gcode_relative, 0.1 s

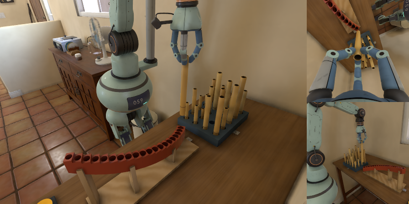R 410 -17 341, -1 1 -100, -58 81 1, 15, tips 0 -15 146, 13 7 145, -14 8 146. Base. Camera 780 -421 520, -69 50 -52, 62 79 -7

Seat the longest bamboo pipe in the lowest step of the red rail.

G91 G1 X-0.3 Y-2.6 Z-5.9 A0.0 B0.0 C0.0 S0.4
